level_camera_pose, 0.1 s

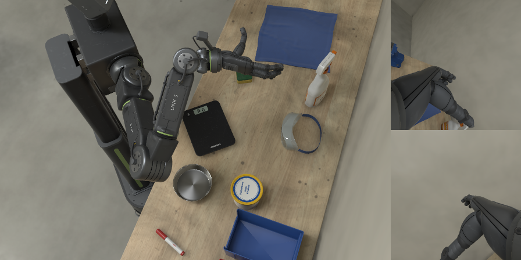R 86 878 653, 78 1 62, 62 10 -78, 81, tips 12 -31 89, 18 110 90, 3 111 91, -11 111 87, -26 105 71. L -30 1050 1146, 79 1 -62, -61 -18 -78, 81, tips 13 10 103, 18 -89 104, 3 -89 105, -11 -90 102, -24 -88 86. Camera 1569, -9 90 43, 99 10 0
R521719413578501562562510422081t500500500i500500500m500500500r500500500l500500500 L492762536579501438439482422081t500500500i500500500m500500500r500500500l500500500

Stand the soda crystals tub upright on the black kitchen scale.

R521715413578501562562510422081i500501500m500499500r500499500l500500499 L492758536579501438439482422081
